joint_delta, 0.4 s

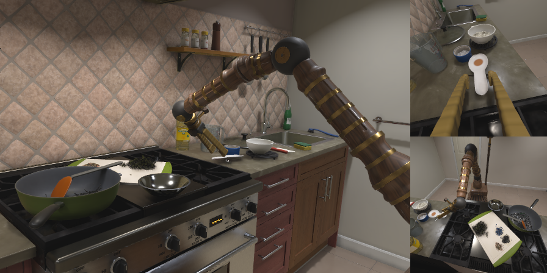R joints 6 41 79 -50 75 -62, 961 -329 64, -16 -73 -67, -98 21 0, 63. Camera 89 1079 453, 55 -81 -19, -82 -57 4

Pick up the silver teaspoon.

R501506515495486516500
